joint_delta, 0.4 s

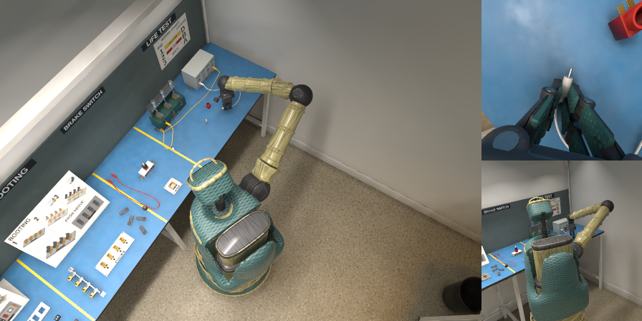R joints 152 55 18 110 -64 -68 -42, 654 -452 18, -1 0 -100, 95 -32 -1, 11. Torso joints 462. Base. Camera -419 204 1847, 35 -25 -90, -59 -80 -1

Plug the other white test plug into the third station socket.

R543469503500507469556489 T501
